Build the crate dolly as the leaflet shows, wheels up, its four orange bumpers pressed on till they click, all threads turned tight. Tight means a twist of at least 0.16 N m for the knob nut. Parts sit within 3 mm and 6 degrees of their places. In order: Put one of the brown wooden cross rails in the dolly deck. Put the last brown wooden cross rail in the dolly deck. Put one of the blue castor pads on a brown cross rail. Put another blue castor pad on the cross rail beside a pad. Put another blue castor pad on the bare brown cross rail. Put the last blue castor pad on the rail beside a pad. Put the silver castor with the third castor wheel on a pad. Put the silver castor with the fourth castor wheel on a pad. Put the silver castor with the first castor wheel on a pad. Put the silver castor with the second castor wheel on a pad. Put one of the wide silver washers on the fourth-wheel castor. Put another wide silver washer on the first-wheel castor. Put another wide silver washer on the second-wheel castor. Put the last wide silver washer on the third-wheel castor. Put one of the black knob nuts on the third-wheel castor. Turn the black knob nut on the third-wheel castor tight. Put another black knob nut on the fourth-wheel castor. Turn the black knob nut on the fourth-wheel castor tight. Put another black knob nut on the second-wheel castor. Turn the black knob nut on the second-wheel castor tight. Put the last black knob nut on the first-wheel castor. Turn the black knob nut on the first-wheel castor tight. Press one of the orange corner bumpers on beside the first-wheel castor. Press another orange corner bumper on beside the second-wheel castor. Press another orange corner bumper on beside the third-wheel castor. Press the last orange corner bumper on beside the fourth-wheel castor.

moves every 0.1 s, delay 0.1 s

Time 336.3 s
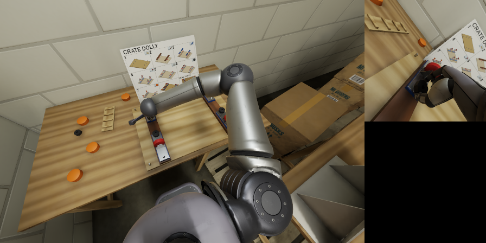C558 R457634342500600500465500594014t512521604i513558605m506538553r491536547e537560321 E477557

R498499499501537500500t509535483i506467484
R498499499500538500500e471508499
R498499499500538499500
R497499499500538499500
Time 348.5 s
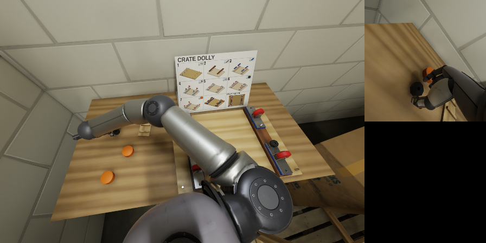C558 R412644327500600500494500600026t513513604i513566605m506537562r491534556e485571302 E477557

R500508499t500504500i500495500
Rt500503500i500495500
Rt500503500i500495500
Rt500503500i500495500
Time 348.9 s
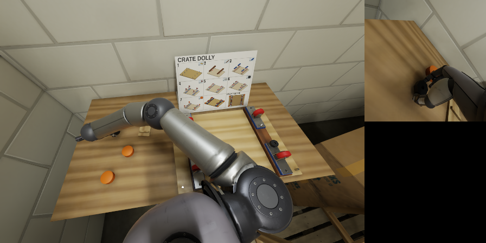C558 R412647327499600500494500600019t513517604i513560605m506537562r491534556e484573301 E477557

Rt500501500i500498500
Rt500506499i501494498m500500499r500500499
Rt500512498i501489497m500500497r500500497
Rt501514497i502487496
Rt501514497i501487497m500500497
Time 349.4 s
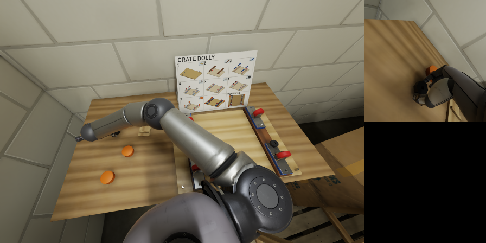C558 R412647327499600500494500600017t513518604i513558605m506537560r491534554e484573301 E477557

R501498499t501514497m500500497r500500498
R505494500500499499500r500500498
R511488502m500500497r500500498
R522476504500497499500
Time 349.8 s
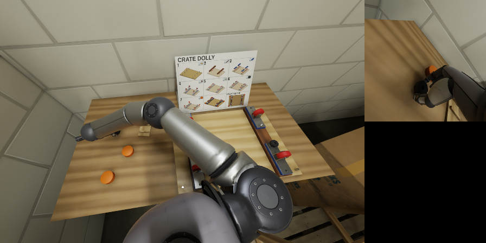C557 R413646327500600500493500600016t513519604i512558605m506537557r491534551e485572302 E477557

R534465506500496500500m500500498r500500498
R548455509500494500500m500500498e552455529
R559451510499492500500e565453528
R566450511499491500500m500501498r500501498e574455523
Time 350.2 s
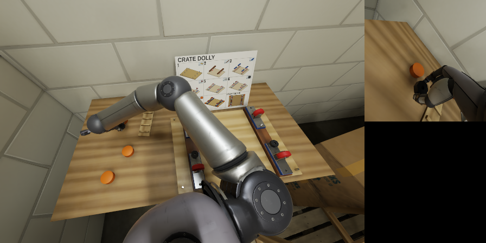C557 R425634330500600500488500599016t513519604i512558605m506537554r492534549e495561309 E477557

R569453511499491500500e578460516
R570463511500491499500e580470510
R570474510500491499500
R570486510500491499500r500501499
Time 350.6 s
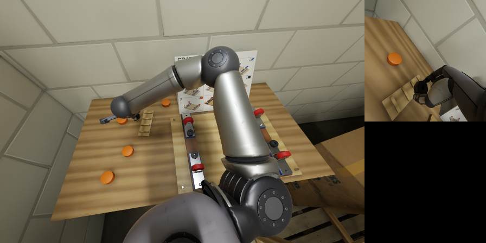C557 R449619334500600500477500597016t513519604i512558605m506538553r491535548e521547316 E477557

R570494509500491500500
R570498508500491500500e580506489
R570499507500491499500e581513483
R570499506499491499500e581520475
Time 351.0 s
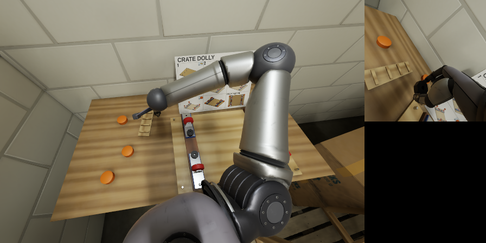C558 R473617337500600500466500594016t513519604i512558605m506538553r491536547e549544314 E477557

R569499504499491499500e580527467
R569499503500491500500
R569499502500491500500
R568500501500491500500
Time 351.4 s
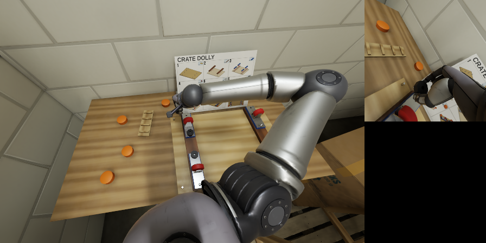C558 R498616339500600500456500590016t513519604i512558605m506538553r491536547e577553304 E477557

R568500500500491499500
R568500499500490499500
R568500498500490499500e521580438
R569501497500490499500
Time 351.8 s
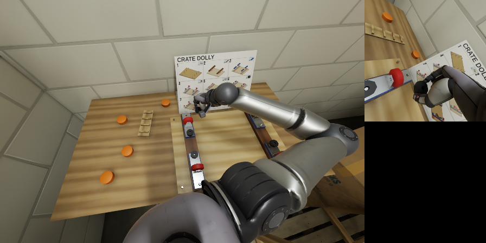C557 R521616340500600500446500584016t513519604i512558605m506538553r491536547e597578284 E477557

R571501496499491499500
R572500495499491499500
R572500494499491499500
R571499494500491499500e496520471
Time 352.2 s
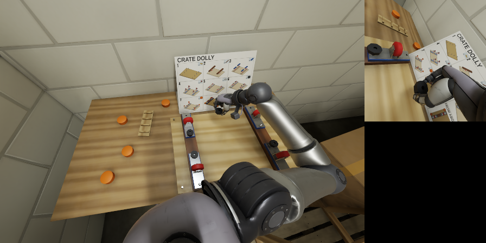C557 R546617339499600500437500578016t513519604i512558605m506538553r491536547e599598265 E477557

R571499493500491499500e496515478
R571499492500491499500e497510485
R571499492500491499500e499504491
R570500491500491499500e501499495
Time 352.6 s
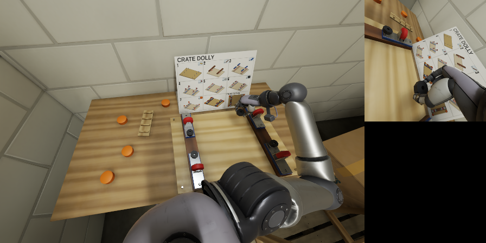C557 R570617336499600500429499570016t513519604i512558605m506538553r491536547e597604256 E477557

R567502491500492499500e502495499
R559509492499493499500e502495501
R549517493499494499500
R535524495499495499500
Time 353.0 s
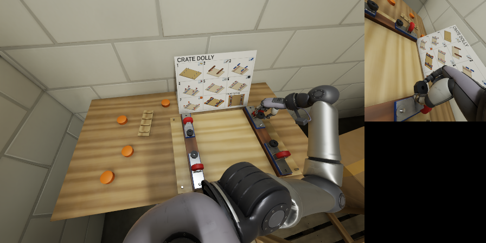C557 R592619333499600500422499563016t513519604i512558605m506538553r491536547e597604255 E477557

R523526497
R511522499
R504516500
R500508500
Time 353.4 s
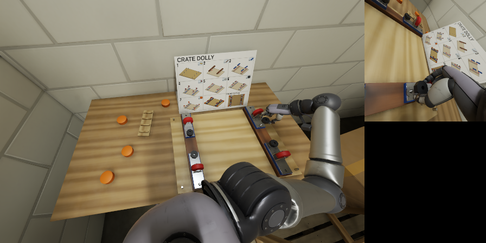C557 R600628332500600500420500560016t513519604i512558605m506538553r491536547e597604254 E477557

hold
hold
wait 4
R498500501
hold
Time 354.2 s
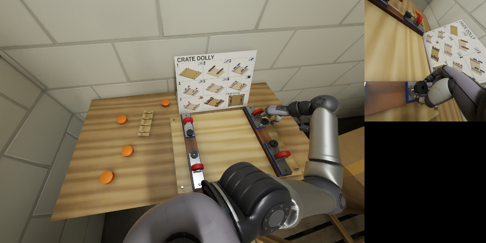C557 R601629332500600499420500560016t513519604i512558605m506538553r491536547e597604254 E477557

hold
R498499500
Rt500514497r500501500
hold
hold
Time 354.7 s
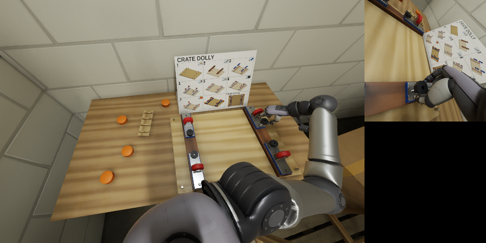C557 R600629332500600499420500560016t512519604i512558605m506538553r491536547e597605254 E477557

R499500499501500500500
hold
R499502499
R499503500
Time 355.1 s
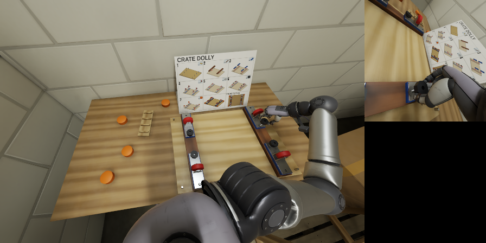C557 R600629332500600500420500560016t512519604i512558605m506538553r491537547e597605253 E477557

R499505500
R499505500
R499505500
R498505500
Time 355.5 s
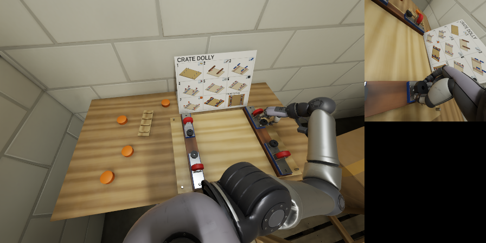C557 R600631332500600500420500560016t512519604i512558605m506538553r491537547e597605253 E477557

R498505500e498504501
R499504500
R499502500
R499501500
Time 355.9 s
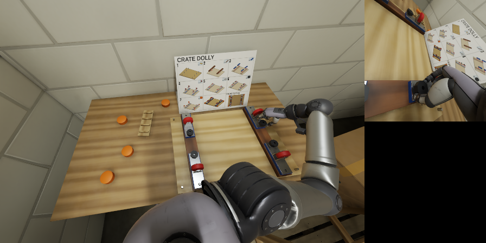C557 R600633332500600500420500560016t512519604i512558605m506538553r491537547e596606253 E477557

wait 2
Rt500507499i501493499
Rt500499500i500499500
Rt500498500i500501500
Rt500497500i500503500
Rt500497500i500504500
Rt500495500i500506500m500499502r500499502
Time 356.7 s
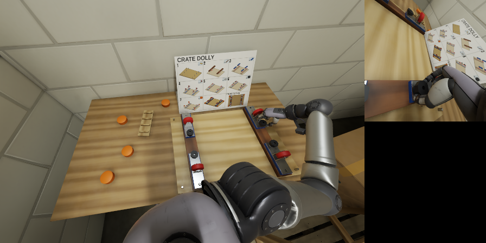C557 R600633332500600500420500560020t512516604i512560605m506538553r491537547e596606253 E477557

Rt500497500m500499505r500499504
Rt501498500r500499504
Rm500500505r500499505
Ri501500500m499500505r500499504
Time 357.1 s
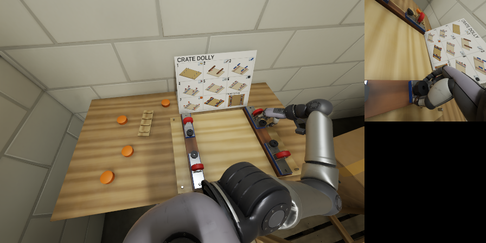C557 R600633332500600500420500560026t512513604i512565605m506537557r492535550e596606253 E477557

R501499499r500499504
R504498496
R508498497m500500501
R513499502
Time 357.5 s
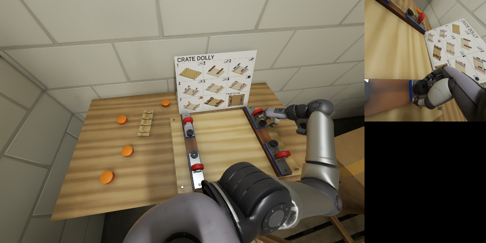C557 R601633331500600500420500560026t513513604i513565605m505537562r492534555e596606253 E477557

R516499505
R519500502
R519500495
R516500488i499494499
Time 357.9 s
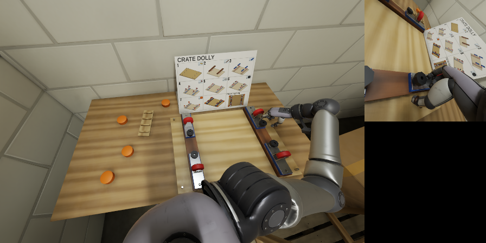C558 R607633332500600500420499560028t513513604i513570605m505537562r492534555e597604254 E477557

R510499483e498504492
R502499479i501492500
R494499478i502493500
R485500480i502496500
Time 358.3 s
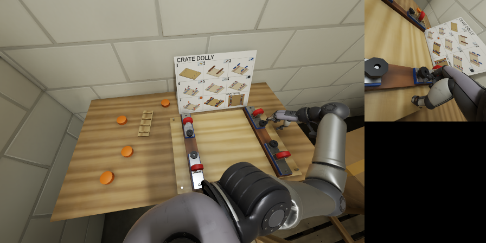C558 R610633327500600501421499561025t513513604i512563605m505537562r492534555e596605252 E477557

R480501488m500500501
R478502497i501503501
R479502506i501505501
R482501512i500508501e499503507
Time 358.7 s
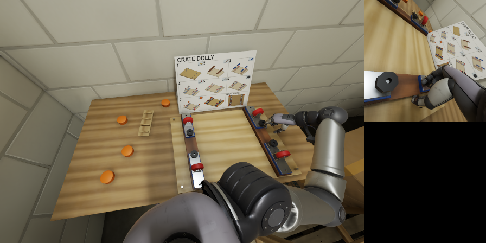C557 R605633324500600501420499560022t513513604i514558605m505537562r492534555e595607248 E477557

R488501518i499509501
R495500522i499509501
R503500521i498508500
R511500519i498504500
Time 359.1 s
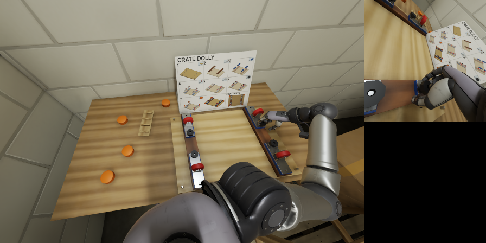C557 R602633329500600500420500560027t513513604i514568606m505537563r492534555e596608250 E477557

R516500511i498500500
R518499503
R517499495i499497500
R515499488i499496499
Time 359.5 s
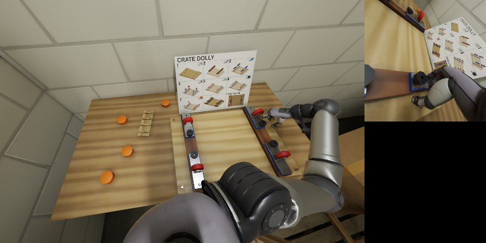C557 R607633332500600500420500560029t513513604i512571606m505537563r492534555e597605255 E477557

R509500483i500494499e499504492
R503500479i501492499e497507487
R494499479i502492500e495510485
R485499480i502495500
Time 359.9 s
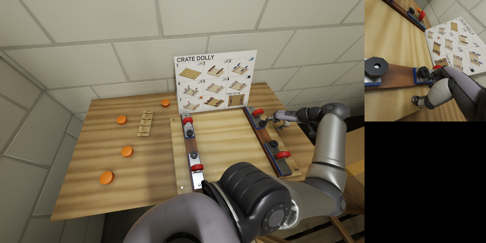C558 R610633327500600501421499561026t513513604i511565604m505537563r492534555e596605252 E477557

R479500487
R477501497i501503501
R479502506499499500500i501505501
R482502512i500507501
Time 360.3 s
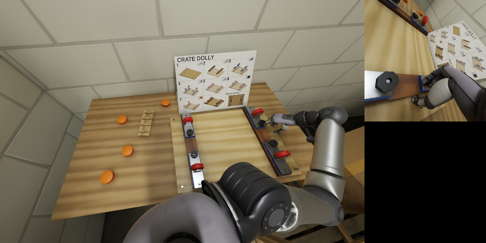C557 R605633324500600501420499560022t513513604i513559604m505537562r492534555e595608248 E477557

R488501518i499509501
R495500521i499509501
R503500522i498509501
R511500519e503494519
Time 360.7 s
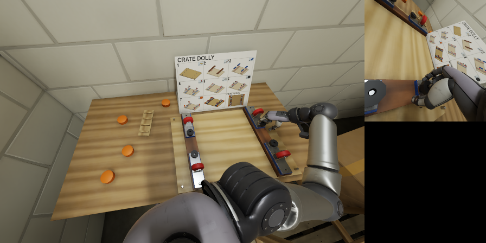C557 R602633329500600500420500560027t513513604i515568606m505537563r492534555e596607250 E477557

R516500512i498500500e502495515
R517499503i499497499
R516499495i499496499
R514499488i500495499
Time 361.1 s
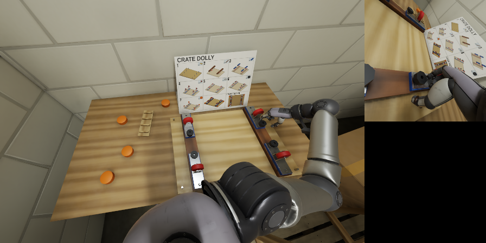C557 R607634332500600500420500560028t513513604i512570605m505537563r492534555e597605255 E477557

R509499483
R503499479i502493500
R494499478i502492500
R485500479e494511483
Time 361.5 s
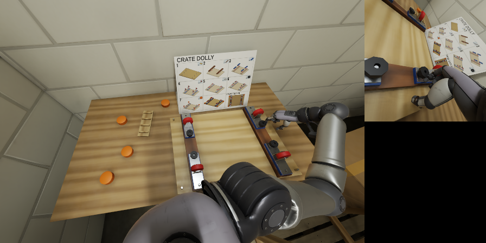C558 R610633327500600500421500561026t513513604i511565605m505537563r492534555e596605252 E477557

R479500487i502500501
R477501497i501503501
R479501506i501505501
R483501513i500505500
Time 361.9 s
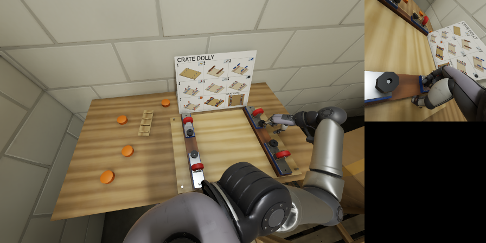C557 R605633324500600500420500560023t513513604i514560605m505537563r492534555e595608248 E477557

R489501518i499506500
R495500521i499507500
R499499520
R498500516i498504500
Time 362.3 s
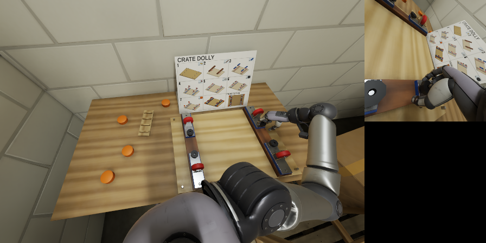C557 R602633329500600500420500560026t513513604i514567605m505537563r492534555e596607250 E477557

R496500510i498501500e500501508
Ri499499500
Ri500497500
Ri500497500
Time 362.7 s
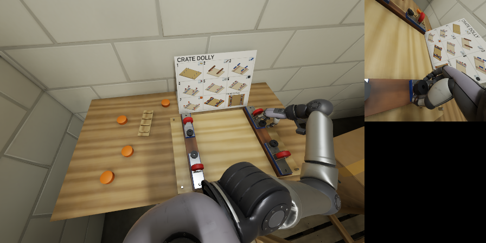C557 R600633332500600500420500560027t513513604i513568605m505537563r492534555e596607253 E477557

hold
hold
R501499498
R504498497
R509498500
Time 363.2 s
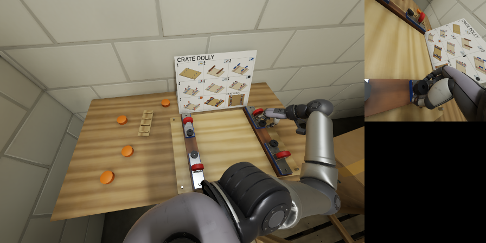C557 R601633331500600500420500560026t513513604i513566605m505537563r492534555e596607253 E477557

R514498505
R518499504500500499500
R520500500i500497500
R518500491i500495500
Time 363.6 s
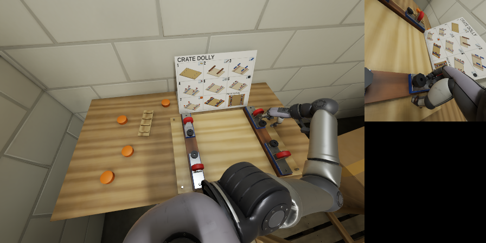C558 R606633332500600500420500560028t513513604i512569605m505537563r492534555e597605255 E477557

R513499485i501495500
R506499480i501494500e497506488
R498499477i502493500
R489499479
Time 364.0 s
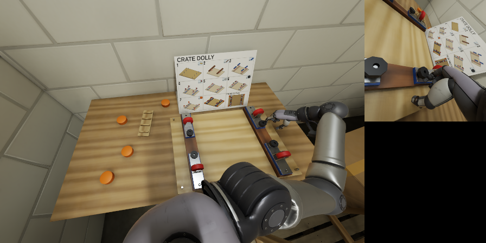C558 R611633328500600500420500561026t513513604i511565605m505537562r492534555e597604253 E477557

R482500483
R478500493i501502500
R478501501i500503500
R480501509i500505500
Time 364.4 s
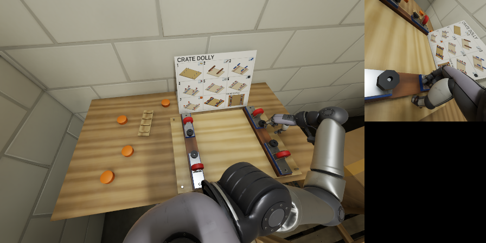C557 R606633323501600500420500560023t513513604i514560605m505537563r492534555e595608248 E477557

R484500516i500506500e500502510
R492499520i499504500
R499499522i499505500
R508499520i498504500
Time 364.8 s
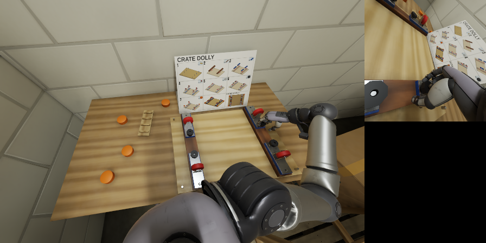C557 R601633328500600500420500560025t513513604i514565605m505537563r492534555e595608250 E477557

R515499516
R520499508i498499500
R520499500
R517499491i500497500
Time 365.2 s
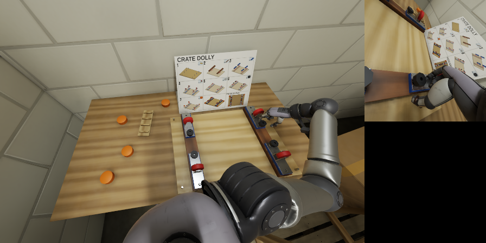C558 R606633332500600500420500560027t513513604i512569605m505537563r492534555e597605255 E477557

R513499484e498503494
R506500479i501496500
R499500478
R489500479i502496501
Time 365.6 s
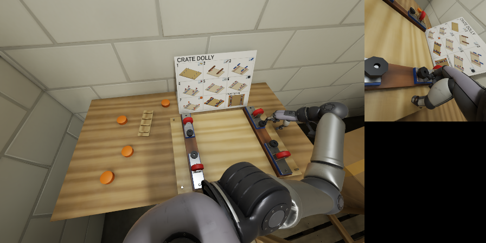C558 R611633328500600500420500560026t513513604i511566605m505537563r492534555e596605253 E477557

R482500483e497504480
R477500492e500499483
R476501501i501504500e501497490
R479500510
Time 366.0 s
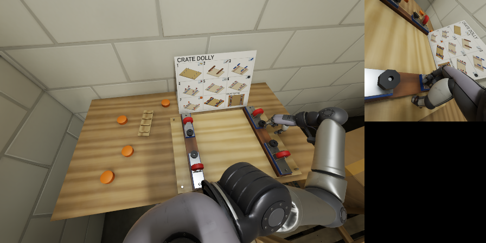C557 R606633323501600500420500560024t513513604i513562606m505537562r492534555e596607247 E477557

R484500517i500505500
R492499521i499502500
R499499522
R508499520
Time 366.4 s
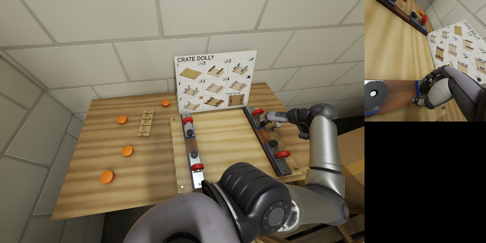C557 R601634328500600500420501560026t513513604i514565606m505537563r492534555e597606248 E477557

R515500516
R520500507i499498499
R521500499e501497508
R518499490e500501500
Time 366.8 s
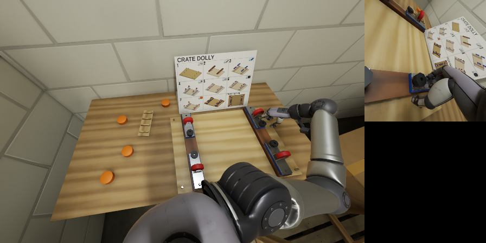C558 R606634333500600500420500560027t513513604i512568605m505537563r492534555e598603254 E477557

R514499484i500497500
R506499479
R499499477i502494500
R489499478
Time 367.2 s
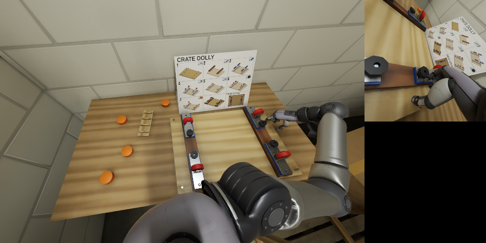C558 R611633328500600500420500560026t513513604i511566605m505537563r492534555e597603252 E477557

R481500483
R476500492i501501501
R476501501i501503501e496507495
R479501510i500504501e498505504
